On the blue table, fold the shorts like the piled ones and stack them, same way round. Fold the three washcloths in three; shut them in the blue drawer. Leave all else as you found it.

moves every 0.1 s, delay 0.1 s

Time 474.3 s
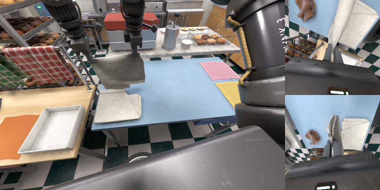C552 R490568371492599515525517405007e549494327 L438568357499599517526517405008e409494290 E486552

hold
hold
hold
hold
hold
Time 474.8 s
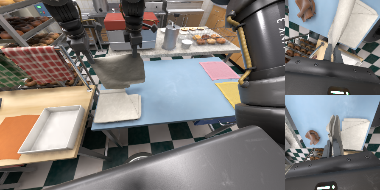C552 R490568371492599515525517405007e549494327 L438568357499599517526517405008e409494290 E486552

R495500502500502500500 L494500505500502500500
R489501504500503500500 L488501511500503500500
R485502506500504500500 L483502516500504500500
R484502507501504500500 L481502518501504500500
R484502507501504500500 L481502517501504500500
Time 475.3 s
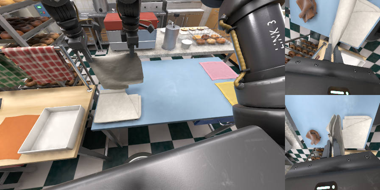C552 R485568373493599516521517404007e543496327 L433569363500599517521517404008e410496292 E486552

R485501506501504500500 L483501516501504500500
R487501504500504500500 L485501514501505500500
R488502504500504500500 L487501512500505500500
R491503503500504500500 L490502509500504500500
R494503502501504500500 L493503506501504501500
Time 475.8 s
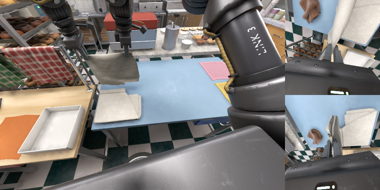C552 R479570375494598516514517402007e533499326 L426570369502598517513517402008e412499294 E486552

R498505500501503500500 L498505502
R500507499502501500500 L500507499502501500500
R501511497 L501510497
R501514497502500500500 L500513496502500500500
R500515496 L500516496
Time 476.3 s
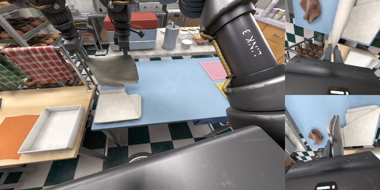C552 R478574375495598519511519403007e534501328 L425574369501598520511519403008e408500294 E486552

R500515495502500501500 L500516495502500500500
R501514494502500501500 L501514494502500500500
R502513492502500500500 L501512492502500500500
R501511490502500500500 L501511491502500500500
R501511489502500500500 L501512490502500500500
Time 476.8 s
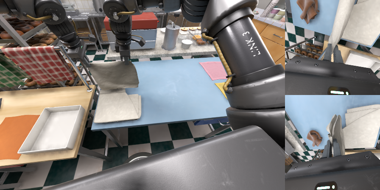C552 R478581372494597522511522403007e538504331 L425581366501597522511522403008e401503293 E486552

R502512489502500500500 L501512488503500500500
R502513488502500500500 L502512487
R502513487502500501500 L502512486502500500500
R502512486502500501500e505501502 L502512486502500500500
R502512486502500500500 L501512487502500500500
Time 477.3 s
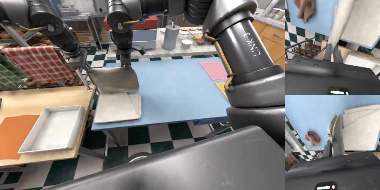C552 R479587366493597525511526404007e541505333 L426587360501597526511526404008e395505290 E486552

R501512486502500500500 L501512487502500500500
R501512486502500500500 L501512487502500500500
R502512487502500500500 L501512487502500501500
R502512487 L502512487
R502513487501500500500 L502513486501500500500
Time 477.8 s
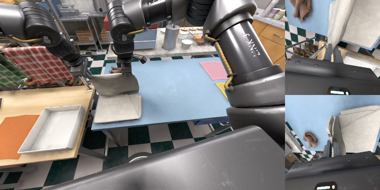C552 R480593360493596528511529405007e542507334 L427593354500596529511529405008e390507289 E486552

R502513486501500500500 L502513486501500500500
R502513486 L501513486502500500500
R501512486501500500500 L501512486
R502512486502500500500 L501512486502500500500
R502512486 L502512486
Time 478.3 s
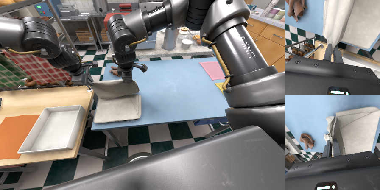C552 R481600353493595530510531405007e541509335 L427600348500595531510531405008e386510288 E486552

R502513485 L501513485
R501513485501500500500 L501513485501500500500
R501513486 L501513486
R502512486502499500500e494503500 L502512486502500500500
R502512486e493503499 L502512486
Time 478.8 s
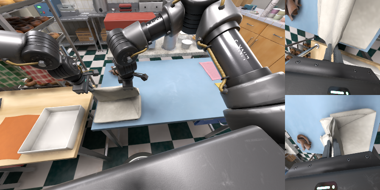C552 R481606346493594532511533406007e539512335 L428606341500594533511533406008e383513287 E486552

R502513485501500500500e491504499 L502512485
R502512486501500500500 L501512486501500500500
R501508491 L501508491
hold
hold
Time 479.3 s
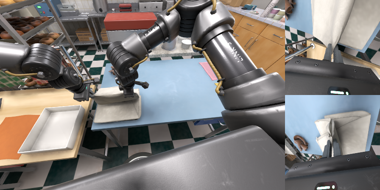C552 R482611341493594533511534407007e536514335 L429611336500594534511534407008e382515287 E486552

hold
L500499500
hold
hold
L500499500
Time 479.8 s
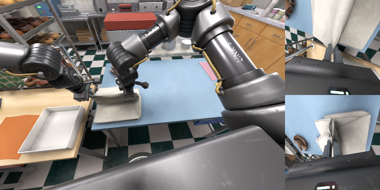C552 R482611341493594533511534407007e536514335 L429611336500594534511534407008e382515287 E486552

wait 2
R501504495 L500504495
R502509490501500501500 L501508489501500500500e501501501
R502512486 L501512486
R502512485 L502512486501500501500
R502512486 L502512486
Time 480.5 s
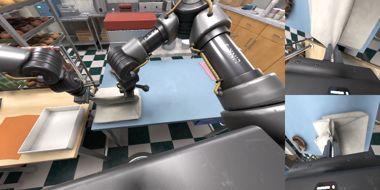C552 R482614338492594534511535407007e533517336 L429614332500594535511535407008e382517288 E486552

R502512487 L502512486
R502512487501500500500 L501512486
R502512486 L501512486501500500500
R502512486 L501511486
R502511486 L502511486
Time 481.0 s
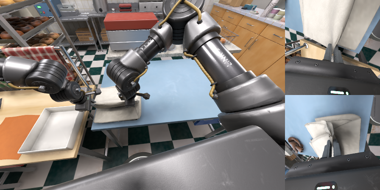C552 R483620331492593535510536407007e528521335 L430620326499593536510536407008e382520290 E486552

R502511487 L502511487
R502511488 L502511488
R501510489501500500500 L501510489
R501510489 L501510489501500500500
R501510489 L501509489
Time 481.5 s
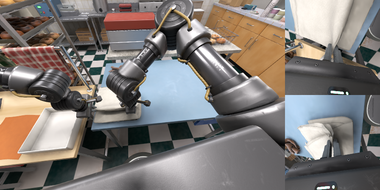C552 R484626325492593536510536407007e523525334 L431625320499593536510536407008e382524291 E486552

R502510490501500500500 L501509489501500500500
R502509490 L501509491
R502508491 L501509491501500500500
R501509490e488505494 L501509490
R501509491501500500500 L501508490
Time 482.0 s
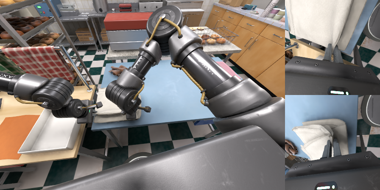C552 R485630321492593537510537408007e518528332 L431630315499593537510537408008e383529293 E486552

R501506493 L501506494
hold
hold
hold
hold
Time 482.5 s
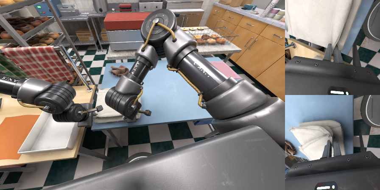C552 R485632319492592537510538408007e515529331 L431632313499593538510538408008e383530294 E486552

hold
R500500499499500500500 L500501499
R500500499497500499500 L500502498498500500500
R500501499 L501502498497500500500
R501501499496500499510 L501502498496500500510
R501501496493500499500 L501502496493500499509
R501500495488500499523 L501502494489500499526
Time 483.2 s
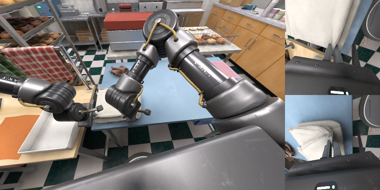C552 R485633318493594533511534406016e519530333 L432632313499594534510534407008e383530294 E486552

R500500493486500499500 L501501493486500498500
R501501492486500499504 L501500492486500498500
R501501490491500499500 L501500490490500499500
R501500490495500499500 L501500490495500500500
R501499490 L501500490498500500500
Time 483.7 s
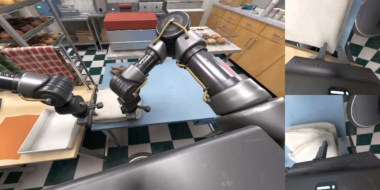C552 R485633314495599515511515402035e527531337 L432633309501599516511516402034e381529292 E486552

R501499492499500500500 L501499491
R501496494 L501496494499500500500
R501492497 L501492497
R501487498 L501487499
R501483499500501500503 L501482499500500500503
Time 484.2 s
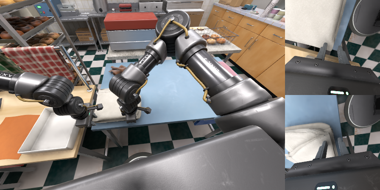C552 R486631312495599513511514402035e527529337 L432631306501599514511514402034e382526292 E486552

R501478502499500500500 L501478502499500500500
R502475506498500500500 L502476505498500500504
R503473510497500500500 L503473511497500500500
R504471515497500500500e523476500 L504471515
R504471517497500499500 L504470517498500499500
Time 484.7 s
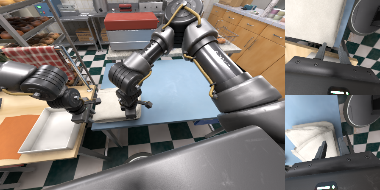C552 R487620314495599511511511401038e534520337 L433620309502599512511512401039e382517289 E486552

R504472518497500499500 L504472518497500499500
R504475519497500499503 L504475519
R504478520497500500500 L505478520497500500500
R506481522497500500500 L506481521497500500500
R506482523497500500500 L506482523496500500500
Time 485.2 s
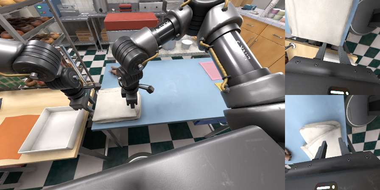C552 R489607323496600506511506401041e545512337 L435607318502600507511507401039e386510287 E486552

R506483524497500500500 L506483524497500500500e516490505
R506484524497500500500 L506483525497500500500e517490506
R506484525497500499500 L506484525497500500500e518491506
R506484523497500499500 L506485523497500499500
R504490515 L504490515
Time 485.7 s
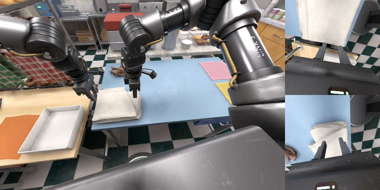C552 R491599335497600500511501401041e552509337 L438599329503600502511501401039e394505290 E486552

hold
hold
hold
hold
hold
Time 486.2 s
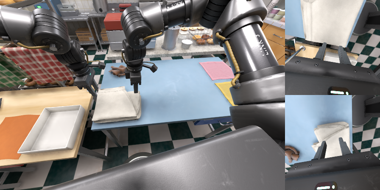C552 R492597338497600499511500401041e553509337 L439597332504600501511500401039e395505291 E486552

R500500501 L500501501
L500501500
hold
hold
hold
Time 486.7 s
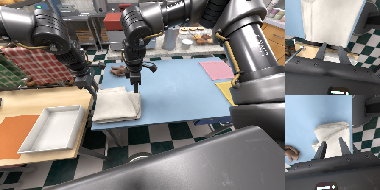C552 R492597338497600499511500401041e553509337 L439597332504600501511500401039e395505291 E486552

hold
B501500495
B502500487
B503500476
R502500500 L502500501 B505500465
B506500456
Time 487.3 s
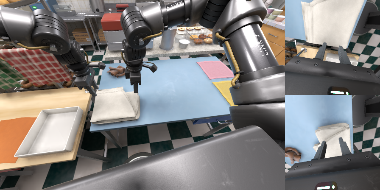C552 R492597338497600499511500401041e555509337 L439597332504600501511500401039e396505293 E486552

B508500447
R501500501 L501500501 B509500440
B510499433
L501500501 B510499427
R502500500 B511499424
